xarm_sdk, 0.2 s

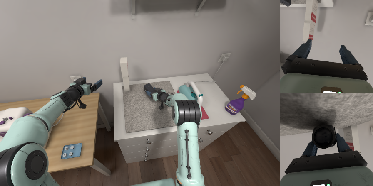R 628 -195 65, 83 31 -46, -35 94 0, 60. L 566 184 283, 87 -33 -36, 36 93 0, 94. Camera 33 -12 753, 65 -10 -76, -15 -99 0
right.set_servo_cartesian([627.6, -194.9, 65.1, -179.6, 62.5, -159.3])
right.set_gripper_position(545)
left.set_servo_cartesian([566.4, 183.9, 282.6, -179.6, 68.7, 159.4])
left.set_gripper_position(849)

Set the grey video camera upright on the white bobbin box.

right.set_servo_cartesian([624.7, -183.7, 114.9, -179.5, 62.7, -159.5])
right.set_gripper_position(489)
left.set_servo_cartesian([566.0, 183.9, 282.9, -179.6, 68.7, 159.5])
